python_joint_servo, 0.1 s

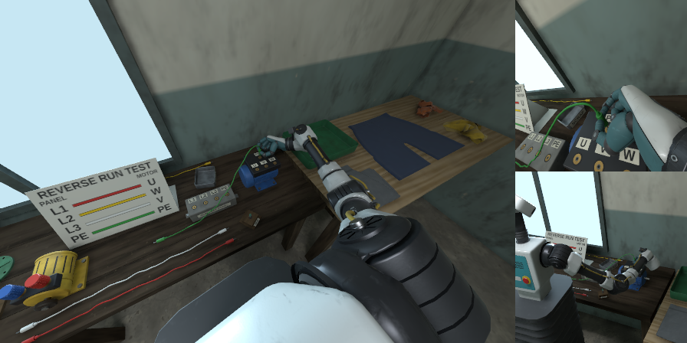R joints 22 42 70 97 -60 0, 551 -367 975, 13 84 -53, 99 -12 5, 2, tips 18 35 106, 18 58 107, 6 45 62, -10 43 56, -22 42 51. Torso joints 427. Base. Head -33 49. Camera 59 -48 1526, 55 -35 -76, -54 -84 0
arm.servo_j([0.389, 0.730, 1.228, 1.687, -1.055, 0.000])
arm.gripper.move(0.002)
arm.move_thumb(0.018, 0.035, 0.106)
arm.move_index(0.018, 0.058, 0.107)
arm.move_middle(0.006, 0.045, 0.062)
arm.move_ring(-0.010, 0.043, 0.056)
arm.move_little(-0.022, 0.042, 0.051)
torso.move(0.427)
base.move(0.000, 0.000, 0.000)
head.move(-0.570, 0.856)

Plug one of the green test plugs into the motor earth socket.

arm.servo_j([0.389, 0.724, 1.204, 1.712, -1.049, -0.039])
arm.gripper.move(0.000)
arm.move_thumb(0.019, 0.041, 0.103)
arm.move_index(0.019, 0.053, 0.104)
arm.move_middle(0.006, 0.045, 0.063)
arm.move_ring(-0.010, 0.042, 0.056)
arm.move_little(-0.021, 0.041, 0.051)
